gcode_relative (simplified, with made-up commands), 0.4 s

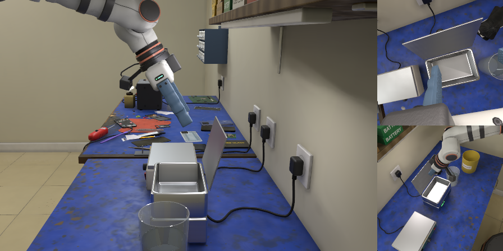R 505 -512 281, 36 -36 -86, -70 -71 0, 96. Camera -46 -1032 446, 71 65 -26, 68 -74 1

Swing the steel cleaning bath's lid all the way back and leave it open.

G91 G1 X-12.8 Y12.2 Z12.3
